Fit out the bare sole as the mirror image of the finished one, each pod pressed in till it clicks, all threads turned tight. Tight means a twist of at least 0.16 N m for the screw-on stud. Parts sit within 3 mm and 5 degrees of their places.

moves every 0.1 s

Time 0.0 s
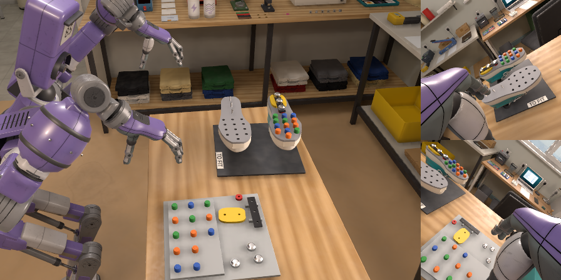C537 R462648432500600500598500520096t515488623i521606624m504606625r487607622e390645393 L459637533500600500402500479096t515512623i521394624m504394625r487393622e408621590

hold
B501502499
B503508496
B505515492
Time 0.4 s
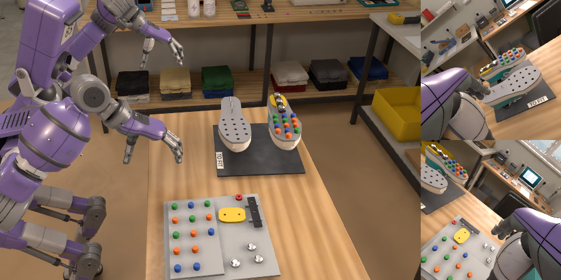C537 R462648433500600500598500520096t515488623i521606624m504606625r487607622e390645394 L459637533500600500402500480096t515512623i521394624m504394625r487393622e408621592

B508521489
B510527486
B512531484
B512532483
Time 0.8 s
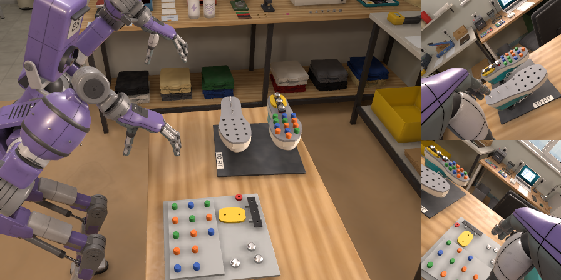C537 R460648441500600500599500515096t515488623i521606624m504606625r487607622e387645404 L462637541500600500401500485096t515512623i521394624m504394625r487393622e413621601

B512531483
B512530484
B510527486
B508521489
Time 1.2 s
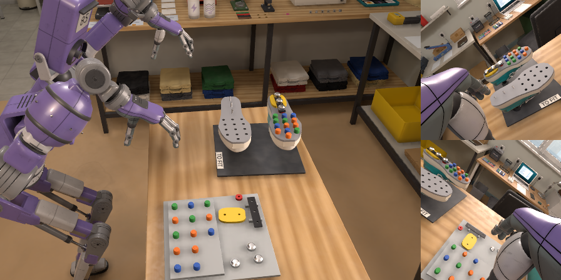C537 R460648449500600500599500511096t515488623i521606624m504606625r487607622e384645416 L466638550500600500401500489096t515512623i521394624m504394625r487393622e420621611

B505514492
B503507495
hold
hold
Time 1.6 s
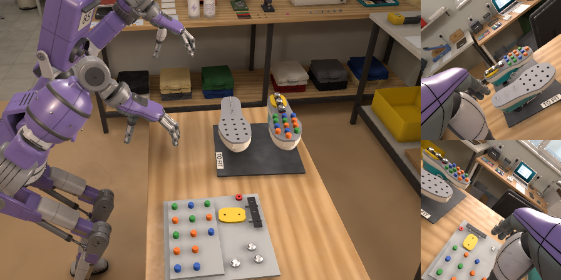C537 R459648450500600500600500509096t515488623i521606624m504606625r487607622e383645419 L467637550500600500400500490096t515512623i521394624m504394625r487393622e423621614

hold
hold
hold
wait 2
Rm500498500
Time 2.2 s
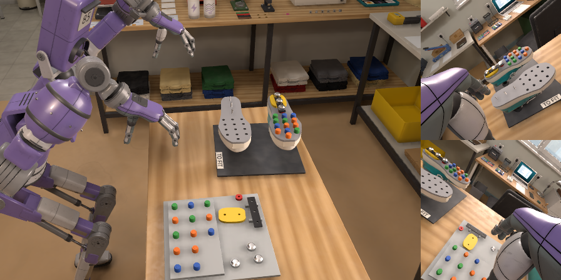C537 R459648450500600500600500509096t515488623i521606624m504606625r487607622e383645419 L467637550500600500400500490096t515512623i521394624m504394625r487393622e423621614

Ri498500500m500481499r500489501
Ri496500500m500456485r500458494
Ri495500500m502445462r502437467
Rm502460457r503450448
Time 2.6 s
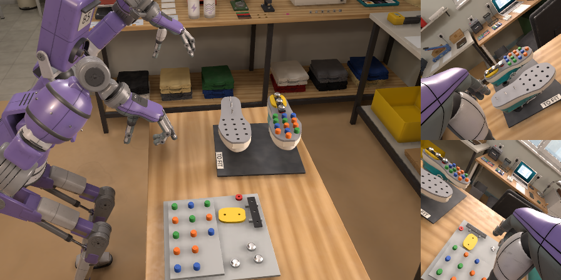C537 R459648450500600500600500509076t515488623i517605624m505552599r488549602e383645419 L467637550500600500400500490096t515512623i521394624m504394625r487393622e423621614

Ri498500500m502483470r502479458
Rr501497480
Rm500499494r500499493
Ri500499500m500500495r500500495
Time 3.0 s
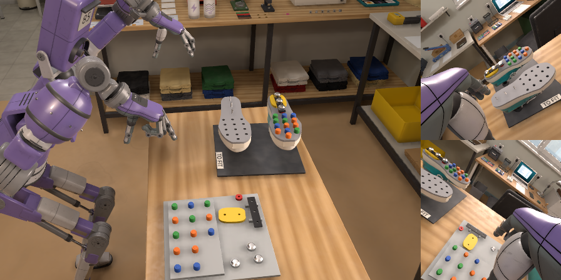C537 R459648450500600500600500509072t515488623i515605624m506543577r490539569e383645419 L467637550500600500400500490096t515512623i521394624m504394625r487393622e423621614

R502502501t500506501i500494501
R504504502t500511501i500489501
R504504501t500512501i500486498
Rt500511499i500486492
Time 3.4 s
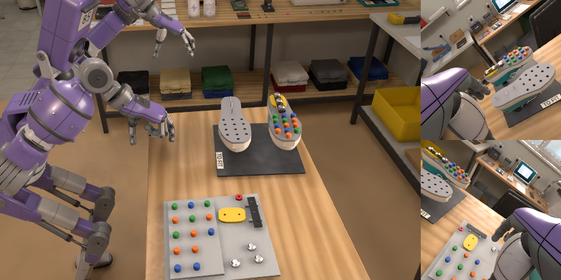C537 R460649450500600500600500509052t515500624i516590624m506543574r490540566e384645419 L467637550500600500400500490096t515512623i521394624m504394625r487393622e423621614

Rt500511493i500486485
Rt500513485i500489486
Rt501510484i500497492
Rt500506490i500497497
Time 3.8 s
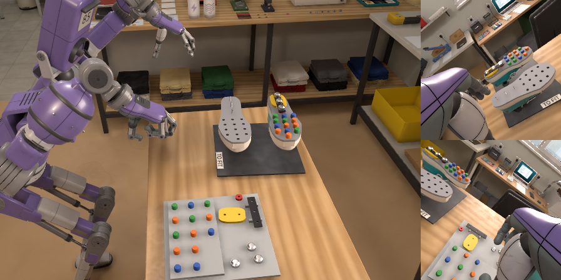C537 R460649450500600500600500509031t516515609i516578609m506543574r490540566e384645419 L467637550500600500400500490096t515512623i521394624m504394625r487393622e423621614

R501501499t500504495i500498499
R502503496502500500500t500502499i500500499
R503506491503500500500t500507498i501493498m500500498r500500498
R504509486504500500500t500502500i500499500m501500500r500500499e498510497
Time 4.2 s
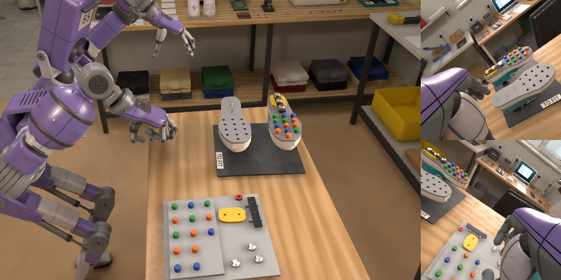C537 R461651448500600503600500510023t516520606i517573607m506543573r490540565e384647418 L467637550500600500400500490096t515512623i521394624m504394625r487393622e423621614

R506513484505500501500t500499500m500500501e498511497
R508517482506499501500t500498500m500500501r500500501e499518496
R510521481507498500500e501521496
R513524482508497500500e503523497
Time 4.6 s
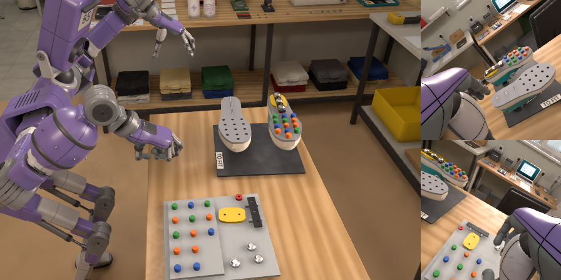C537 R465659440499599513599499512025t516519606i516575608m506543574r490540566e384654417 L467637550500600500400500490096t515512623i521394624m504394625r487393622e423621614

R515530484509497500500e508526497
R518534487508496500500e511527499
R522536492508494500500e514527501
R525540498507493500500e518526503
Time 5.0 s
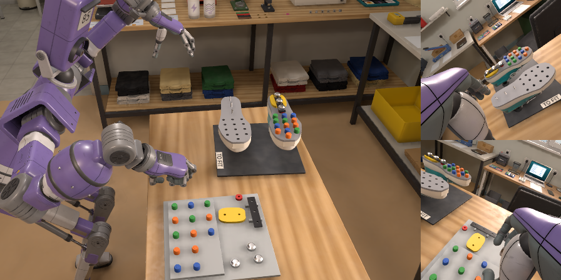C537 R474674436497596526598498519025t516519606i516575608m506543574r490540566e388666417 L467637550500600500400500490096t515512623i521394624m504394625r487393622e423621614

R529540506506491499500e522525506
R531540513505490499500e527523509
R532537519503490499500e528518511
R533536525501488499500e531514514
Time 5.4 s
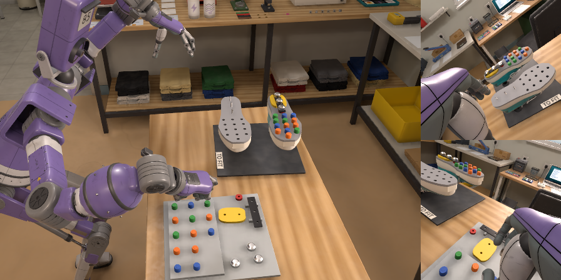C537 R487691443493595532594495535025t516519606i516575608m506543574r490540566e400676420 L467637550500600500400500490096t515512623i521394624m504394625r487393622e423621614

R533531530500487498500e532510516
R532526532498488497500e531506517
R530522533495488497500e530501518
R528517532494488496500e529495518
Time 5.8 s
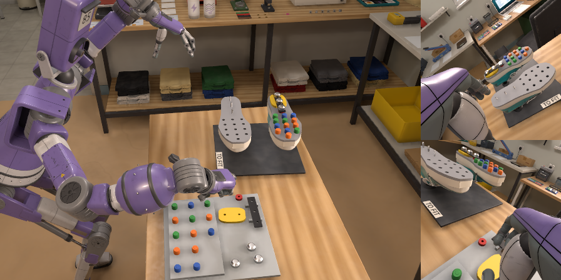C537 R501702457491596526585494553025t516519606i516575608m506543574r490540566e414679428 L467637550500600500400500490096t515512623i521394624m504394625r487393622e423621614

R526512530493488495500e526493518
R524508527492489495500e524491518
R521504523491491496500e521488517
R518502520491492496500e517487515
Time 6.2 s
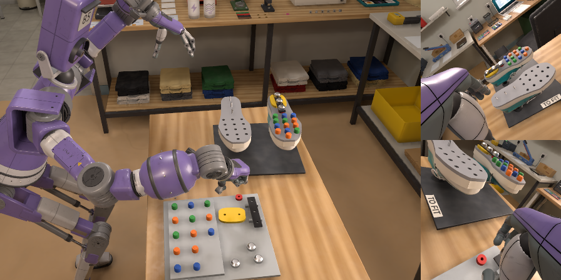C537 R512705468494599513575496566025t516519606i516575608m506543574r490540566e426675436 L467637550500600500400500490096t515512623i521394624m504394625r487393622e423622614

R515500515492493495500e514487512
R513498512493494496500e512490512
R511497508494495497500e509493511
R507498506495497497500e507493506
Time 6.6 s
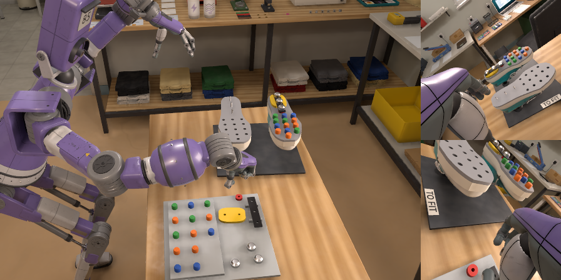C537 R517705472499600502568499573025t516519606i516575608m506543574r490540566e432670442 L467637550500600500400500490096t515512623i521394624m504394625r487393622e423621614

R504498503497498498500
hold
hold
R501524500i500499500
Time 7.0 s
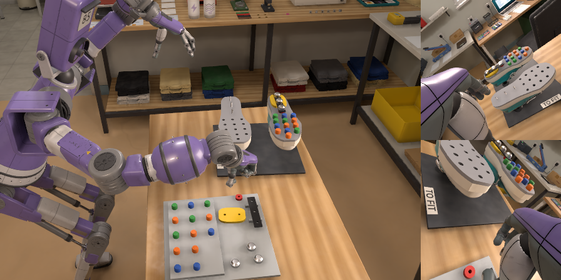C537 R518705472500600500568500574025t516519606i516575608m506543574r490540566e432669443 L467637550500600500400500490096t515512623i521394624m504394625r487393622e423621614

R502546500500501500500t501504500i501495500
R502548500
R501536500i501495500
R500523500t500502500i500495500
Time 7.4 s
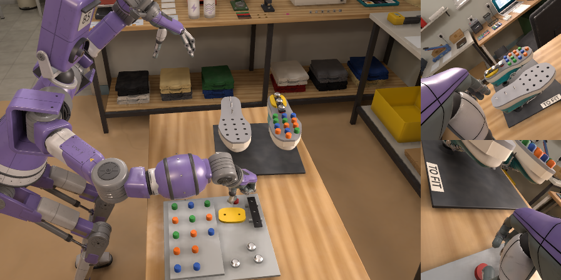C537 R519724472500600500568500573019t517523606i517569608m506543574r490540566e432677443 L467637550500600500400500490096t515512623i521394624m504394625r487393622e423621614

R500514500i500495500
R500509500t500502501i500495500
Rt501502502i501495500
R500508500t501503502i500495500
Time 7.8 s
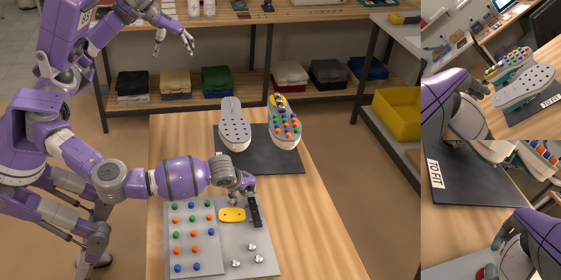C537 R519724472500600500568500573012t516527604i518563608m506543574r490540566e432678443 L466637550500600500400500490096t515512623i521394624m504394625r487393622e423621614

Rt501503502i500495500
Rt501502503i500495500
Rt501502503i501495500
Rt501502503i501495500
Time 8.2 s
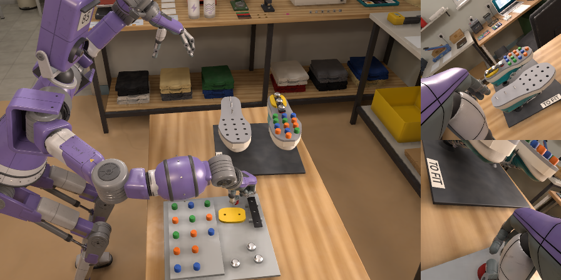C537 R519725472500600500568500573003t517532604i519557608m506543574r490540566e432678443 L467637550500600500400500490096t515512623i521394624m504394625r487393622e423621614

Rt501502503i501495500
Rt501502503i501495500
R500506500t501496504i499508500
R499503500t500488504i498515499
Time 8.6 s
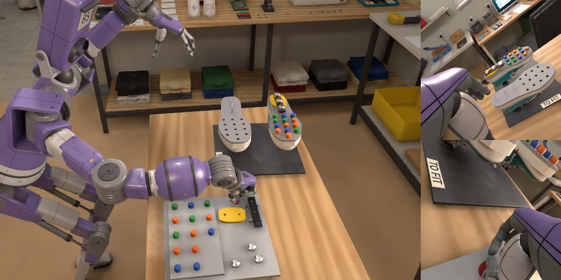C537 R519725472500600500568500573000t517535603i519558608m506543574r490540566e432678443 L467637550500600500400500490096t515512623i521394624m504394625r487393622e423621614

R500501500t500482504i497519499
R500501500t500481504
R499501500t500485502e499496498
R499498499t500490501
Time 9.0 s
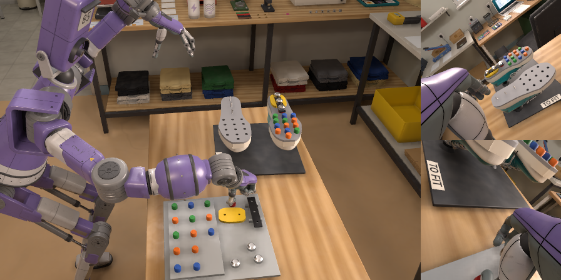C537 R519724472500600500568500573028t517516607i516573607m506543574r490540566e432677443 L467637550500600500400500490096t515512623i521394624m504394625r487393622e423621614

R500493499
R500484500500500500500t500499499
R500476500t500505499
R499479500t500506499
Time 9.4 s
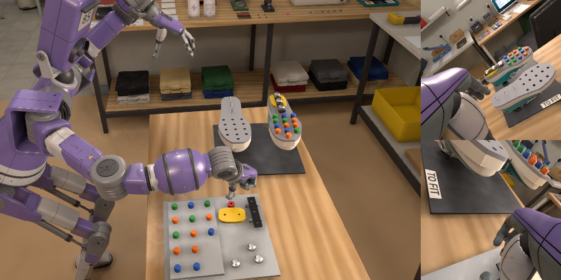C537 R519716472500600500568500573027t517516607i516574607m506543574r490540566e432674443 L467637550500600500400500490096t515512623i521394624m504394625r487393622e423621614

R500487500t500505499
R500494500
R500498500t500502500
hold
hold
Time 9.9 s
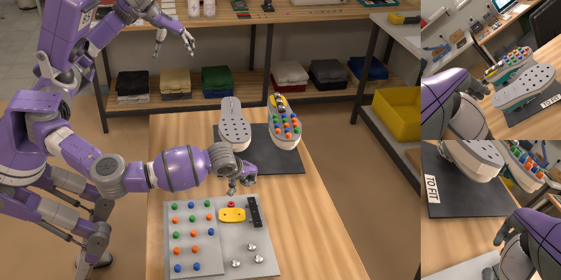C537 R519714472500600500568500573023t517520607i516574607m506543574r490540566e432673442 L467637550500600500400500490096t515512623i521394624m504394625r487393622e423621614

R499501498500508500500t500502500i500496500 L495500515
R497502496500516500500t499500500i500499500 L491500531
R494502494500519500500t500503499i501496499m500500498r500500498 L488500539
R493503492500519500500t500500499i500499500m500501500r500501500 L487500541
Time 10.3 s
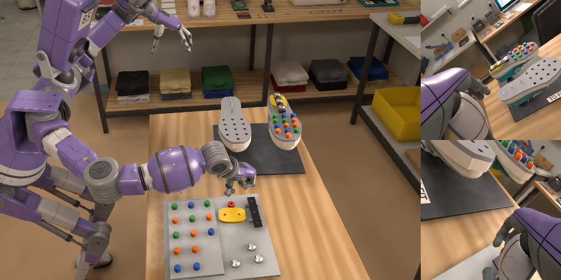C537 R517715470500600500581500558021t516522606i517571607m506543574r490540566e428673438 L463637561500600500400500490096t515512623i521394624m504394625r487393622e419624623

R492505491500518500500t500502500i500497500m500500499r500500499 L488500542e482509534
R491506490500519500500i500500501m500500501r500500501 L488500543e479509534
R492504491500519500500i500499500 L487499542
R494504492500519500500t501501500i500501500 L487499543
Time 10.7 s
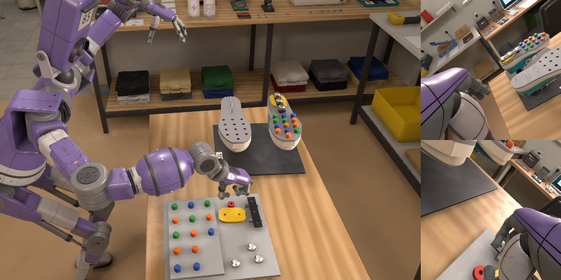C537 R514716466500600499594500533018t516524606i517569608m506544574r490540566e422672432 L458637580500600500400500490096t515512623i521394624m504394625r487393622e411629638

R495503494501519500500 L488500542
R496503496501518500500e495497496 L488500542
R498510498500511500500e499500499 L487500543
R500517499e500503500 L487500542
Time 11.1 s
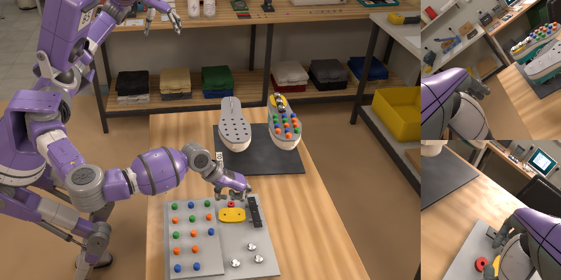C537 R512719464500600500600500510018t517524606i517570607m506544574r490540566e419672431 L453637599500600500400500490096t515512623i521394624m504394625r487393622e401635650

R500519500 L488500541
R500516500 L487500543
R500511500 L487500542e475513516
R500506500 L488500541e475512514
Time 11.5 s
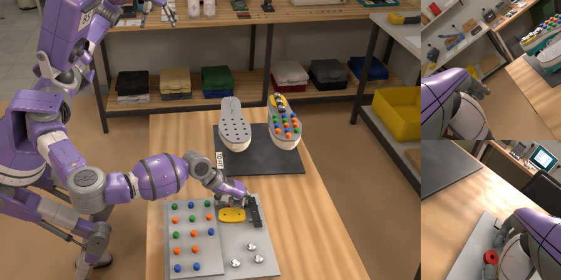C537 R512726464500600500600500510018t517524606i517570607m506544574r490540566e419674431 L447637618500600500400500491096t515512623i521394624m504394625r487393622e391642658

R500504499 L489500539e478511511
L491500533
L495500518
L499500505
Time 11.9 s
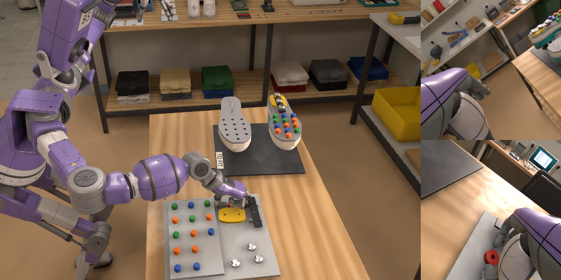C537 R512726464501600500600499510018t517524606i517570607m506544574r490540566e419674431 L443637632500600500400500491096t515512623i521394624m504394625r487393622e383646662

Ri499500502
Rt499499501
L500500500
R499504499500501501500
Rt501505500i501495500
